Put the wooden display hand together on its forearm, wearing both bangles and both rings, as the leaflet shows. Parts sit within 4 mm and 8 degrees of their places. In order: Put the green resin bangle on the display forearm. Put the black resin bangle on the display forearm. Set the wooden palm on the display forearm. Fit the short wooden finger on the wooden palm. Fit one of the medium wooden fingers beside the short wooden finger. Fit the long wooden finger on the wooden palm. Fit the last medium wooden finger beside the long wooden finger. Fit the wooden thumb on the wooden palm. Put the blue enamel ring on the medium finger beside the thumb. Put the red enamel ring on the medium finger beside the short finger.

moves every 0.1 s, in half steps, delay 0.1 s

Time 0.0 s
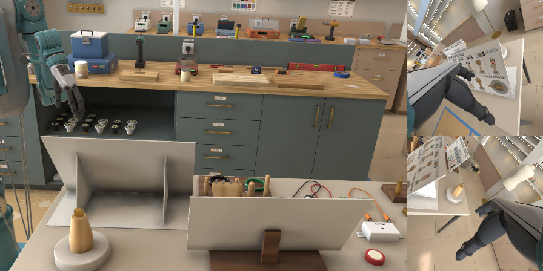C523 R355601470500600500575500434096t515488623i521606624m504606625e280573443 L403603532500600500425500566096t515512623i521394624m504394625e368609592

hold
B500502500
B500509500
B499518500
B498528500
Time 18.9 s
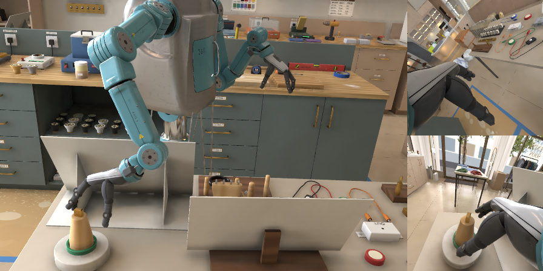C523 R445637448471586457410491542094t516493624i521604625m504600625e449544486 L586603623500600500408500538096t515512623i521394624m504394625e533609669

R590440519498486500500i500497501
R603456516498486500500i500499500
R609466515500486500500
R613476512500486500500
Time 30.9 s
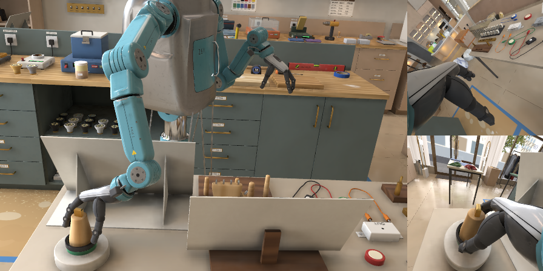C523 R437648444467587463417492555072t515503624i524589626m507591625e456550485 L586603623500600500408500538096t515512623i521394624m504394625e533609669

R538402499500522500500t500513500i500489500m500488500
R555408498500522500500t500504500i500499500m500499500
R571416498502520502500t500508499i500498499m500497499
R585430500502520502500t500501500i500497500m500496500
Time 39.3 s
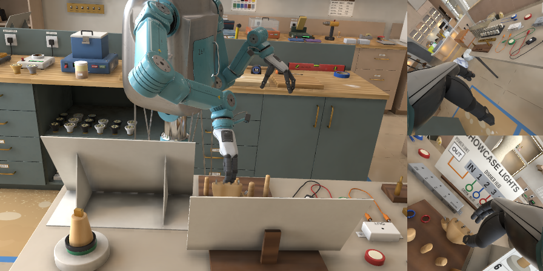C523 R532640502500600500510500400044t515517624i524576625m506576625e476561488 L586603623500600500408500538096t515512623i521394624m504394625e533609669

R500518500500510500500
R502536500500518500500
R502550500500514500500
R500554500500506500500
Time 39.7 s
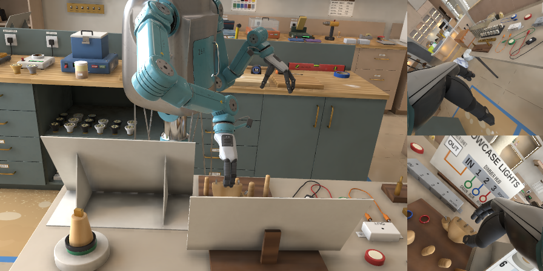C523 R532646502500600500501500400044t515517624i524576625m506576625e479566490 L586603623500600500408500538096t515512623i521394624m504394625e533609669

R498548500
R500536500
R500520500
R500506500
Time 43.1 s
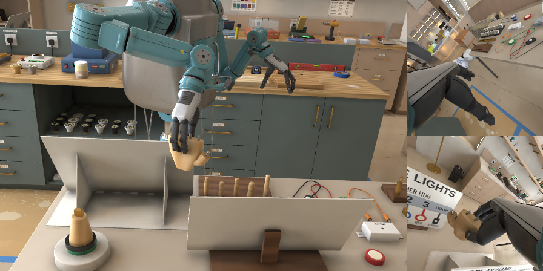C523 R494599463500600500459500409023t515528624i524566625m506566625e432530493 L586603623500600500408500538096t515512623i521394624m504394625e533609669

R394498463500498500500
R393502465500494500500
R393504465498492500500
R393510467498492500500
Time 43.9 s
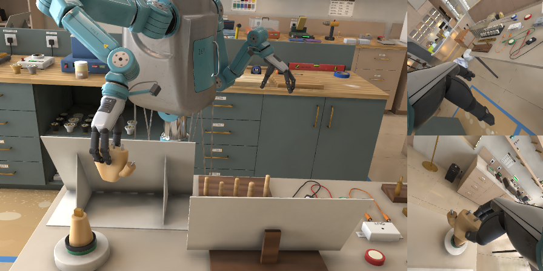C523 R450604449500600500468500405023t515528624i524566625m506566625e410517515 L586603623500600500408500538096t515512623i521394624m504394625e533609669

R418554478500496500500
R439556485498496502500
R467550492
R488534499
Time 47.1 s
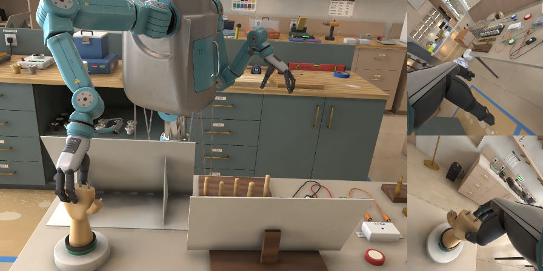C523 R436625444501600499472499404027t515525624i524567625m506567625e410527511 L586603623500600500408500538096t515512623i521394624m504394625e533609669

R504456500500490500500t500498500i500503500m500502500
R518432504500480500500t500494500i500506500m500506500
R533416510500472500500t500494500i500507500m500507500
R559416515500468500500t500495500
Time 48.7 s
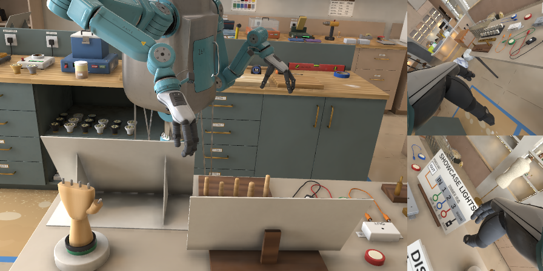C523 R504600464501600499551499414042t515519624i524575625m506575625e426520498 L586603623500600500408500538096t515512623i521394624m504394625e533609669

R596528554500472500500
R587534561500474500500
R579540568500474500500
R567548577500474500500
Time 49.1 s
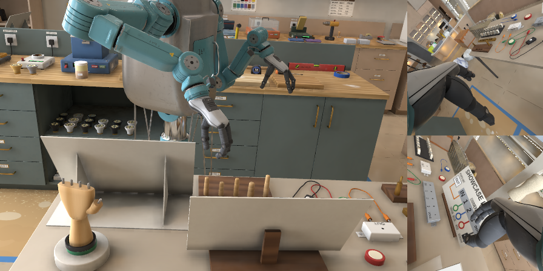C523 R522607476500600500567499426042t515519624i524575625m506575625e438531490 L586603623500600500408500538096t515512623i521394624m504394625e533609669

R557554583500474500500
R542558588500476500500
R528562588502476500500
R515568590502476500500
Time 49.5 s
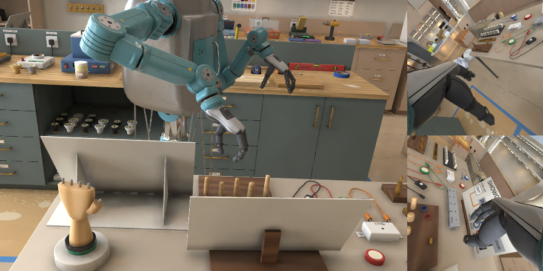C523 R532619494500600500579500439042t515519624i524575625m506575625e448542486 L586603623500600500408500538096t515512623i521394624m504394625e533609669

R503572589500478500500
R494578584500478500500
R489582577500480500500e532552504
R486586565502486500500
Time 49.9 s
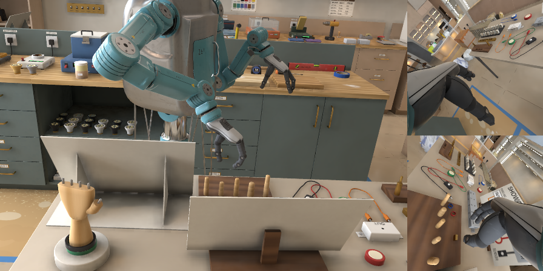C523 R531635512500600500588500452042t515518624i524575625m506575625e456553486 L586603623500600500408500538096t515512623i521394624m504394625e533609669

R488584551500492498500
R490570533
R494550515
R498526504
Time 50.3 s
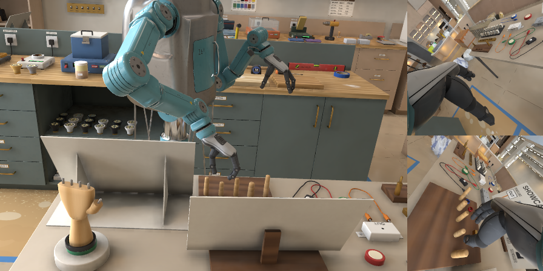C523 R529650519500600500590499455042t515518624i524575625m506575625e460563489 L586603623500600500408500538096t515512623i521394624m504394625e533609669

hold
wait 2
R502500500
R502502500t500503500i500498500m500498500
R502512498t500505500i500496500m500496500
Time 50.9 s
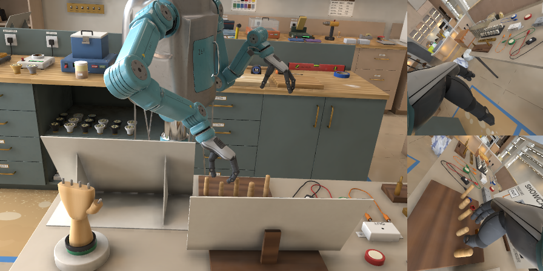C523 R529651520500600500589500455042t515519624i524575625m506575625e460564489 L586603623500600500408500538096t515512623i521394624m504394625e533609669

R502522498m500496500
R502530500t500504500i500496500m500496500
R500534500502500502500t500503500i500496500m500496500
R500532500t500500501i500499500m500499500
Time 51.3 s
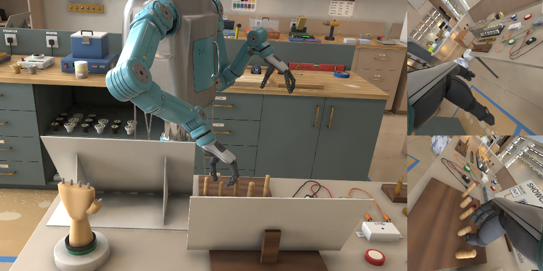C523 R529656519500600500589500455031t515524624i524570625m506570625e461567490 L586603623500600500408500538096t515512623i521394624m504394625e533609669

R500524500500500500500t500503500i500499500m500499500
R500512500t500501500i500499500m500499500
Rt500504499
R500500500t501508498i499497499m500496499
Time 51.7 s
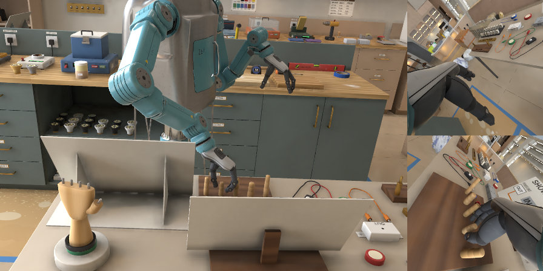C523 R529660519500600500589500455027t515526624i524568625m506568625e462569491 L586603623500600500408500538096t515512623i521394624m504394625e533609669

Rt500501500i500501500m501500500
Rt500503500i500499500m500499500
Rt500500501i500498501m500497501
Rt500502501
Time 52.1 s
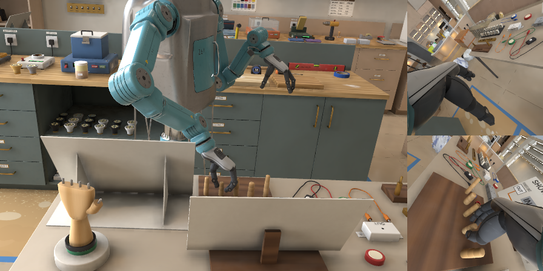C523 R529660519500600500589500455022t515530624i524567625m506567625e462569491 L586603623500600500408500538096t515512623i521394624m504394625e533609669

Rt500503500i500496500m500496500
Rt500504500i500495500m500495500
Rt500504500i500495500m500495500
Rt500504500i500495500m500495500
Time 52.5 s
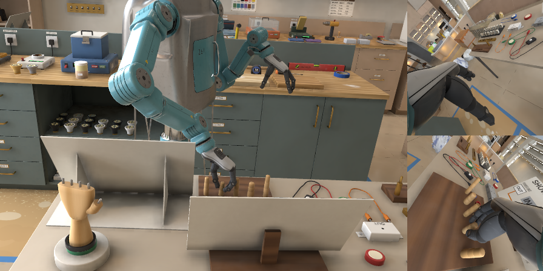C523 R529660519500600500589500455015t516533624i524563625m506562625e462569491 L586603623500600500408500538096t515512623i521394624m504394625e533609669

Rt500504500i500495500m500495500
Rt500499500i500500499m500495500
Rt500505498i500498499m500499499
Rt501510497i499496499m500498498
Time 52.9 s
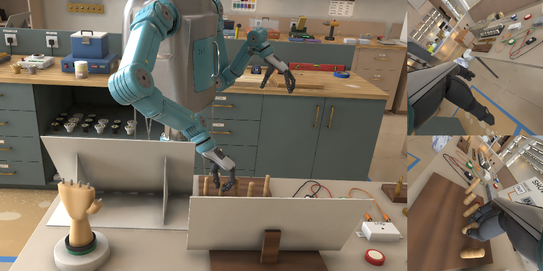C523 R529660519500600500590500455010t515533625i524560625m506556626e462569491 L586603623500600500408500538096t515512623i521394624m504394625e533609669

Rt501511497i499496499
Ri499495498m500497498
R500490500i499494498m500496498
R500472498500502500500
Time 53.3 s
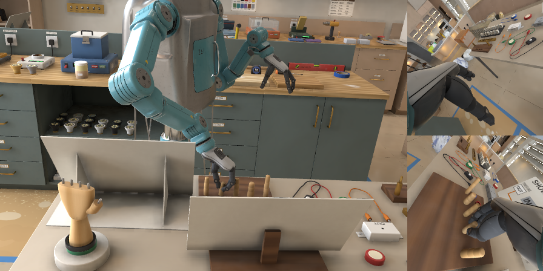C523 R529660519500600500590500455007t516536624i524560625m506557625e462569491 L586603623500600500408500538096t515512623i521394624m504394625e533609669

R497448488500510500500t500509497
R493428471500520500500
R494418451500530500500
R494418433500534500500t501511496i499493498
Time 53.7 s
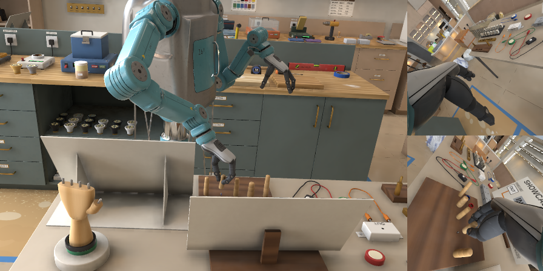C523 R529650516500600500586500449007t515536624i524560625m507557625e459564489 L586603623500600500408500538096t515512623i521394624m504394625e533609669

R493422421500534500500t501512496m499495498
R494426415500536500500
R493430410500536500500
R487432410500536502500
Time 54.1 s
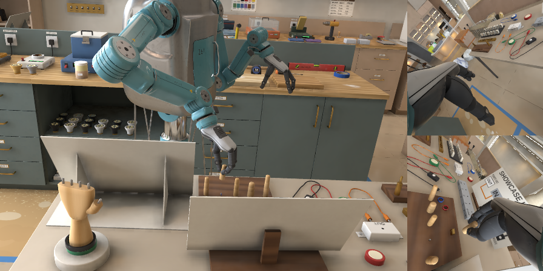C523 R527632499500600501568500427006t516537624i525559625m506556625e452548486 L586603623500600500408500538096t515512623i521394624m504394625e533609669

R481434409500536502500
R472436410500536500500
R460440413498536500500
R449444417498536500500i498492497
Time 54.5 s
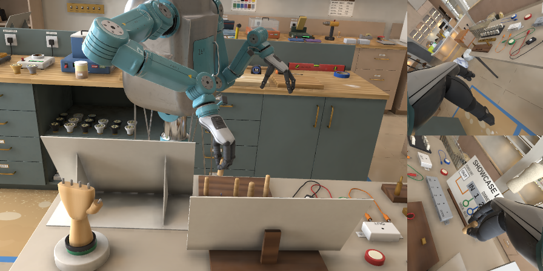C523 R523618480500600501547501412006t516537624i525560625m506556624e445538487 L586603623500600500408500538096t515512623i521394624m504394625e533609669

R439446422500536500500
R428450429500536500500e453458523
R417456438500536500500
R408462445500536500500
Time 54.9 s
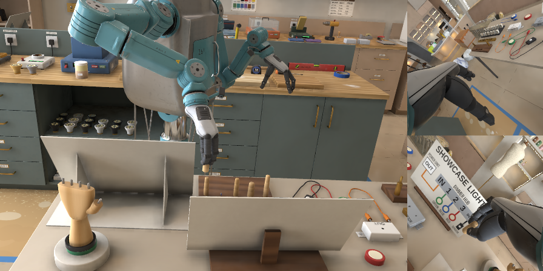C523 R509607464500600500522500403006t515537624i524559625m506555624e434528492 L586603623500600500408500538096t515512623i521394624m504394625e533609669

R403466452500536502500
R398470460500536502500
R396474463500536502500
R393478469500536500500
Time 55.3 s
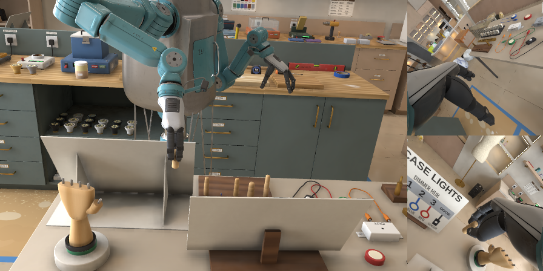C523 R488600454500600500496500400006t515537624i524559625m506555624e425518499 L586603623500600500408500538096t515512623i521394624m504394625e533609669

R392482475500536500500
R390486477500536502500m501497499
R388490481500536502500
R387492483500536500500
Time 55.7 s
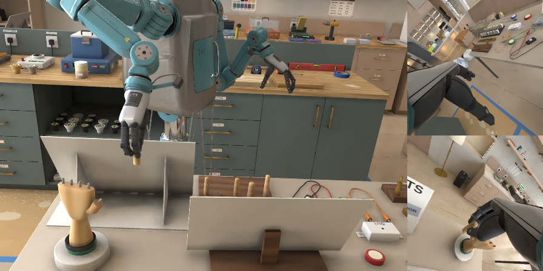C523 R465597449500600500470500405006t515537624i524559625m506556625e418511508 L586603623500600500408500538096t515512623i521394624m504394625e533609669

R387496487500536500500e474486535
R387502488500536502500
R390510491500530502500
R398520492500518500500
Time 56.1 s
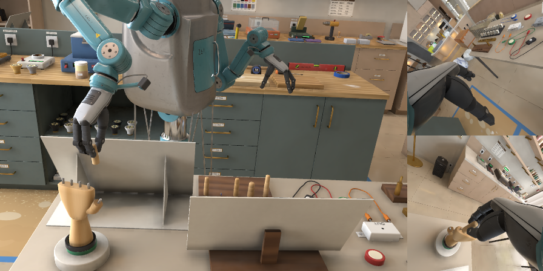C523 R442597446500600500447500415006t516537624i525559625m507556625e414509514 L586603623500600500408500538096t515512623i521394624m504394625e533609669

R420528495500508500500
R448532498
R476526499
R494514499
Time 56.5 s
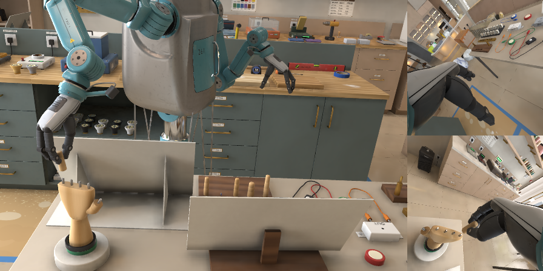C523 R427602445501600501442501419006t516537624i525559625m507556625e412510515 L586603623500600500408500538096t515512623i521394624m504394625e533609669

hold
hold
hold
R500500500
R500502502498500502500
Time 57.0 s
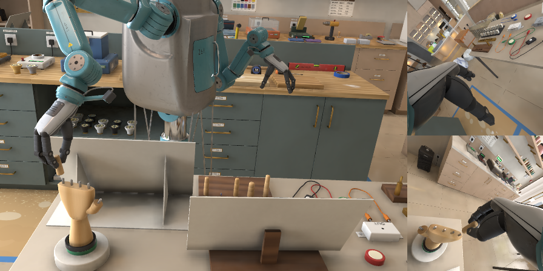C523 R427603445500600500442500419006t516537624i525559625m507556625e412510515 L586603623500600500408500538096t515512623i521394624m504394625e533609669

R501506506493500505500
R505508509491500507500
R507508509491500507500
R505510509493500507500
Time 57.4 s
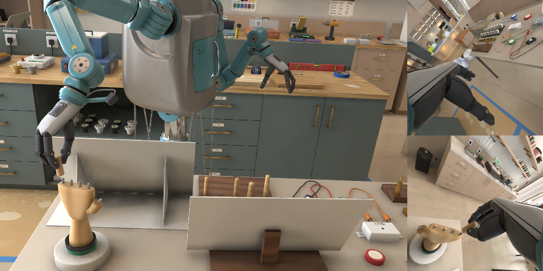C523 R427605446497600496442495419006t516537624i525559625m507556625e412511515 L586603623500600500408500538096t515512623i521394624m504394625e533609669

R503510508493502507500
R505510507491500507500t502512496i498491497
R503510504
R502512502498500502500
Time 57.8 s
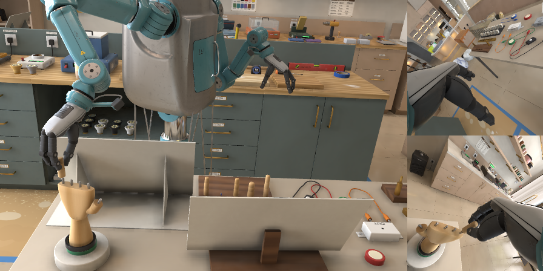C523 R428606447492599491442488419006t516537624i525559625m507556625e412513514 L586603623500600500408500538096t515512623i521394624m504394625e533609669

R500512500
R500512500
R500512500
R500512500
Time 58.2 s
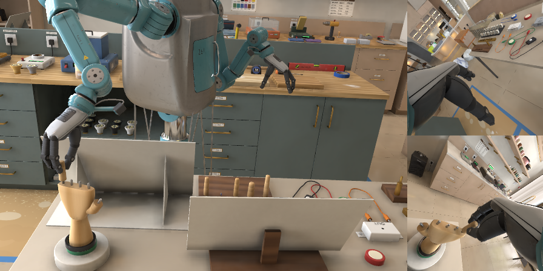C523 R428609447491599490442487420006t516537624i525559625m507556625e412515513 L586603623500600500408500538096t515512623i521394624m504394625e533609669

R500512500
R500508500
R500504500
hold
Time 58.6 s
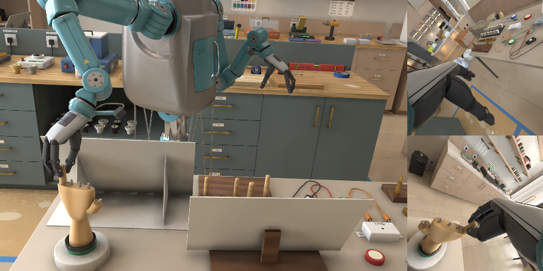C523 R428611447491599490442487420006t516537624i525559625m507556625e412516512 L586603623500600500408500538096t515512623i521394624m504394625e533609669

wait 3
R500502500
hold
R498502500
hold
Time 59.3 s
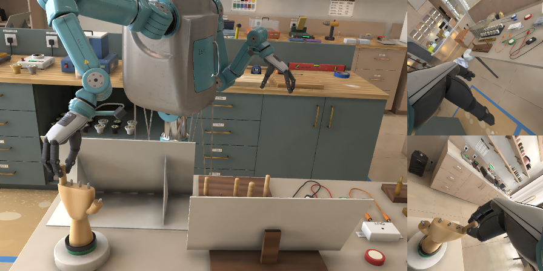C523 R428611447491599490442487420006t516537624i525559625m507556625e413516512 L586603623500600500408500538096t515512623i521394624m504394625e533609669

hold
R500502500
Rt501506498i498495498m500499499
R500500500t500501500i500499500m500499500
Rt500499500i500501500m500501500
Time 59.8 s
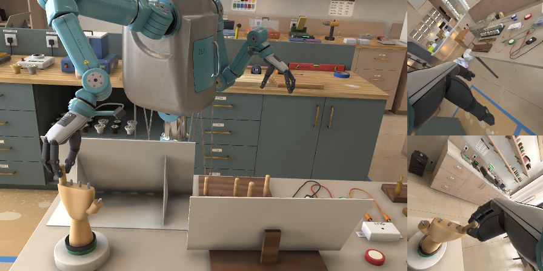C523 R428611447492599490442487420007t516536624i525560625m507556625e412516512 L586603623500600500408500538096t515512623i521394624m504394625e533609669

R500498500t500498500i500501500m500502500
R500488500500498500500t500498500i500502500m500503500
R502470500500494500500t500498500i500503500m500503500
R514452504502486500500t500492500i500508500m500510500
